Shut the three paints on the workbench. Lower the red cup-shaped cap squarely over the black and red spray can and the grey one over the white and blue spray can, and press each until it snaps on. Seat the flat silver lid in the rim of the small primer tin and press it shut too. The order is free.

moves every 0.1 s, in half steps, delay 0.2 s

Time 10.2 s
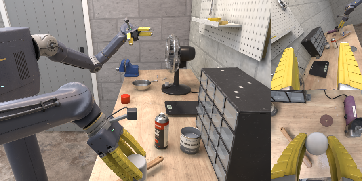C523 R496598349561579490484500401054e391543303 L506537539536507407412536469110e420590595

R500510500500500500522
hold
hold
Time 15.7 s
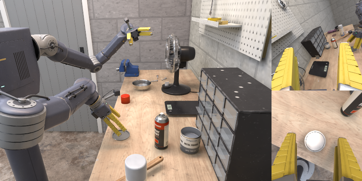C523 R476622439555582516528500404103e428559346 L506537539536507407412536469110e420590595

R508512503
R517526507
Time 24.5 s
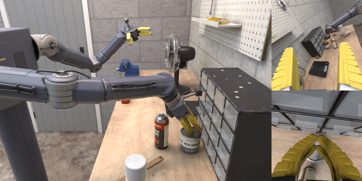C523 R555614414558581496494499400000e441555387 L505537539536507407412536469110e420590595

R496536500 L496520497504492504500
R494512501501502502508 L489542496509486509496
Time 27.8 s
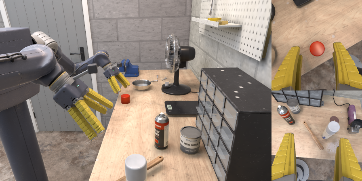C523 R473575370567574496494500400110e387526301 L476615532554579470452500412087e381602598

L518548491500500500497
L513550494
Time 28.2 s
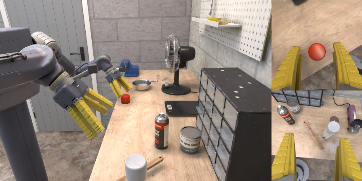C523 R473575370567574496494500400110e387526301 L479623530554579470452500412087e381606595

L500528500
L498516501
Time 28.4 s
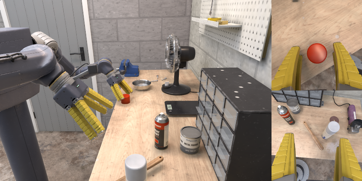C523 R473575370567574496494500400110e387526301 L480628530554579470452500412087e380609593

hold
hold
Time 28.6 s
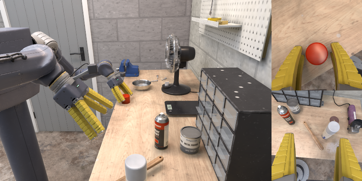C523 R473575370567574496494500400110e387526301 L480631529554579470452500412071e379610592

L500500500500500500467
hold
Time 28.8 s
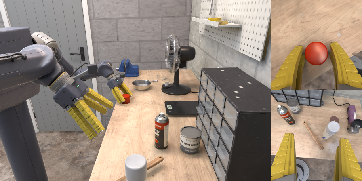C523 R473575370567574496494500400110e387526301 L480632530554579470452500412071e378611591

hold
hold
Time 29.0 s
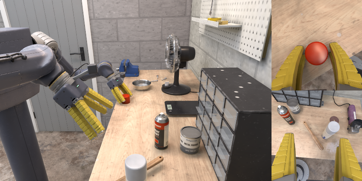C523 R473575370567574496494500400110e387526301 L480632530554579470452500412069e378611591

hold
hold
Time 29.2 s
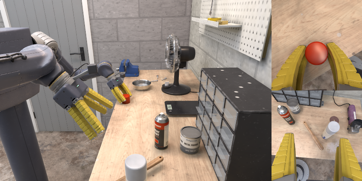C523 R473575370567574496494500400110e387526301 L480632530554579470452500412055e378610592

L500482500
L503462496
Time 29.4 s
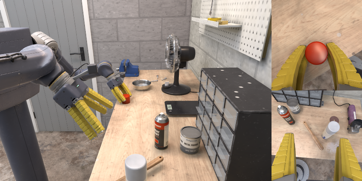C523 R473575370567574496494500400110e387526301 L480632530554579470452500412054e378610592

L507442479
L512436458
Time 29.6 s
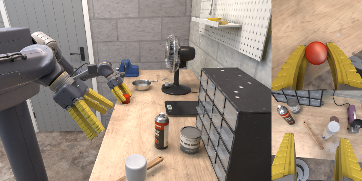C523 R473575370567574496494500400110e387526301 L480630530554579470452500412054e379610592

L521444434
L527458415500502500500e613486488
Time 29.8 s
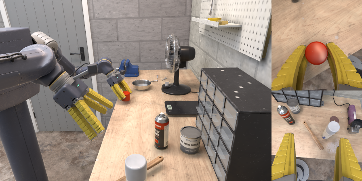C523 R473575370567574496494500400110e387526301 L480625528554579470452500412054e383607594

L529466405e620488476
L529468405e625458487
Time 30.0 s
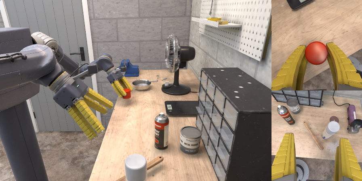C523 R473575370567574496494500400110e387526301 L482619521554579471452500412054e393604595

L523474421e613430502
L519480439e590424506
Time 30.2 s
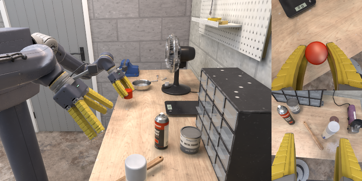C523 R473575370567574496494500400110e387526301 L485615511554579471452500412054e406603592

L514484448e576432500
L514484448498504501500e572436493
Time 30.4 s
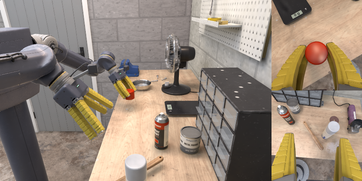C523 R473575370567574496494500400110e387526301 L487612504554579471452501412054e419596592

L515484450e569440486
L514484453e564446481
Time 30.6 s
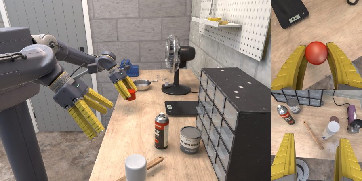C523 R473575370567574496494500400110e387526301 L489610497554579471452501412054e428588592

L514486453e560452477
L514486453e560458472
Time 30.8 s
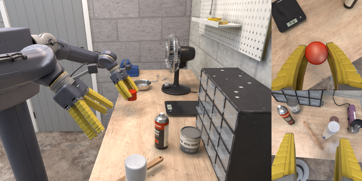C523 R473575370567574496494500400110e387526301 L491609492554579470451501413054e435582590

L515484450e559460466
L515482445e560464459
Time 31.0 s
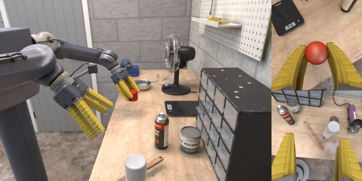C523 R473575370567574496494500400110e387526301 L492607487554579470451501413054e442577588

L516482443e560468454
L519478435e564470441
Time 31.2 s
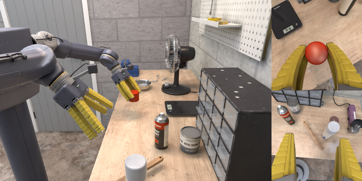C523 R473575370567574496494500400110e387526301 L494605482554579470451500413054e448573584

L524472419e572472424
L529470405500502500500e576474411
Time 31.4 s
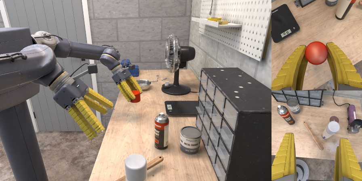C523 R473575370567574496494500400110e387526301 L496604476554579470451500413054e455569579

L529468401e569478405
L529468402e561482402
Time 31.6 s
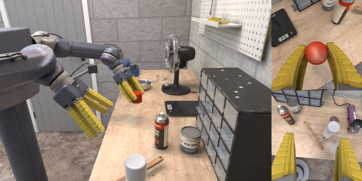C523 R473575371567574496494500400110e387526301 L498601468553579470450500413054e462566571

L529468402e553484404
L528470403500502500500e546482405
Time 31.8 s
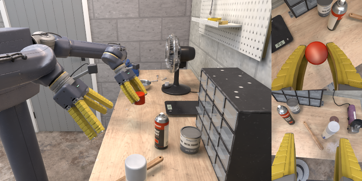C523 R473575370567574496494500400110e387526301 L501598457553579469450500414054e470564561

L526470404e542460410
L526472413e536450419
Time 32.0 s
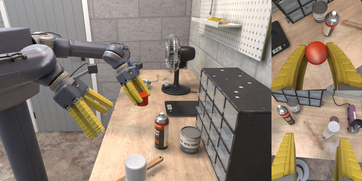C523 R473575370567574496494500400110e387526301 L504594447553579469450500414054e476562550

L522474428e526448436
L514484453e515462459
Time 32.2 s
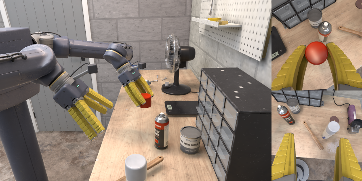C523 R473575370567574496494500400110e387526301 L507591437553579469449500414054e480558540

L505492479e505480484
Le500496500
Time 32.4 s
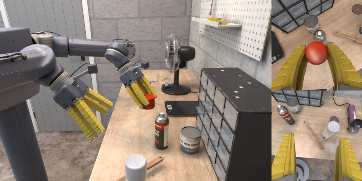C523 R473575370567574496494500400110e387526301 L509589431553579469449501414054e483553533

hold
hold
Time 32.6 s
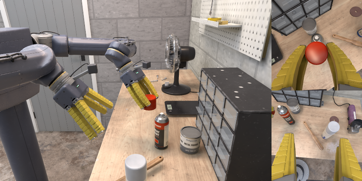C523 R473575370567574496494500400110e387526301 L510587426553579469449500414054e484550530

L516502492
L533502481
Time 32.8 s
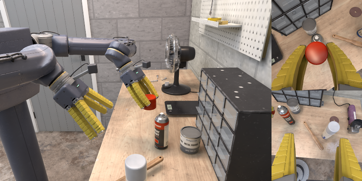C523 R473575371567574496494500400110e387526301 L510587426553579469449500414054e484550530

L547504470
L554508464
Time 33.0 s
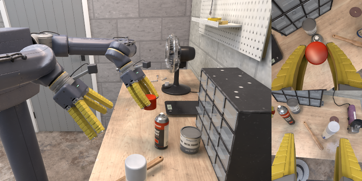C523 R473575370567574496494500400110e387526301 L510587426553579469449500414054e484550530

L545522473
L525536483
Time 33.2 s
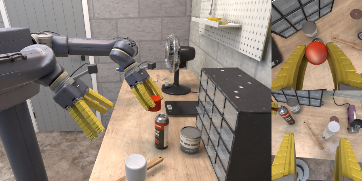C523 R473575370567574496494500400110e387526301 L516588423552579469449500414054e485551527

L509540496
L502536499
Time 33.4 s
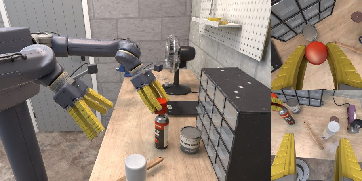C523 R473575370567574496494500400110e387526301 L521590419552579469449500414054e485552523

L500530500
L500524500
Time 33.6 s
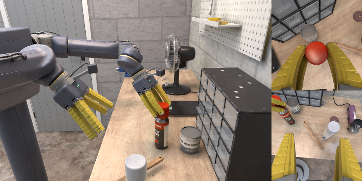C523 R473575371567574496494500400110e387526301 L523594419553579469449500414054e485555523

L500514500
L500512500500500500500
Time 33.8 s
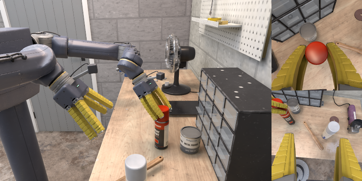C523 R473575370567574496494500400110e387526301 L523597419553579469449500414054e485557523

hold
hold
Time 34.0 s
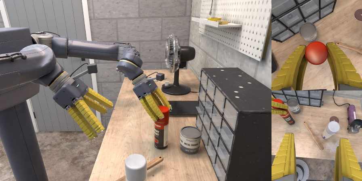C523 R473575371567574496494500400110e387526301 L523598419553579469449500414054e484558523

L500512500500500500522
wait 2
L500512500501500502500
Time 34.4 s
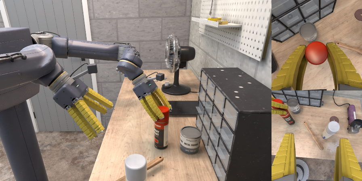C523 R473575370567574496494500400110e387526301 L523598419553578468449500414054e484558523

hold
hold
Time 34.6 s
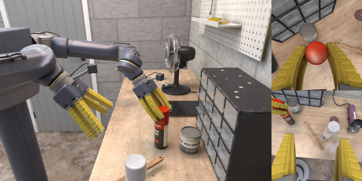C523 R473575370567574496494500400110e387526301 L523598419553578468449500414054e484558523

hold
hold
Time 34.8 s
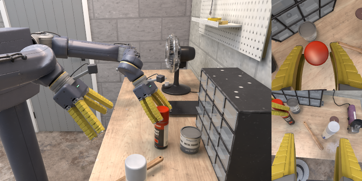C523 R473575370567574496494500400110e387526301 L523599419553579469449500414072e484559523

L500486500
L500460500
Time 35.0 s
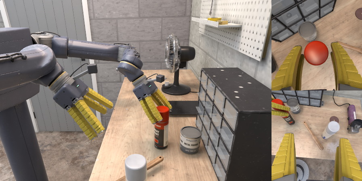C523 R473575370567574496494500400110e387526301 L523599419553579469449500414077e484559523

L500442500
L500436500
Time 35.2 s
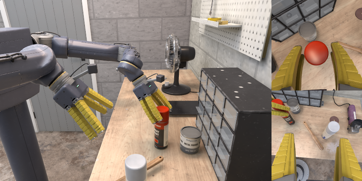C523 R473575370567574496494500400110e387526301 L523598419553579469449500414077e484558523

L506448495500500500460
L521466487500500500460
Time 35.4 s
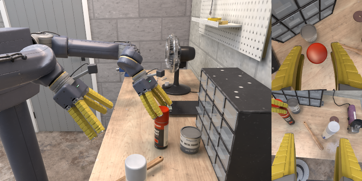C523 R473575370567574496494500400110e387526301 L523592419553579469449500414077e485554523

L522486487500500500460
hold
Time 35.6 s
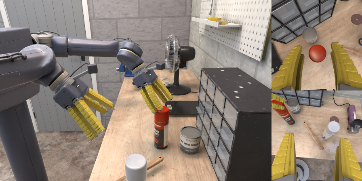C523 R473575370567574496494500400110e387526301 L523587419553579469449500414077e485551522

L502502499500500500460
L500508500500500500460
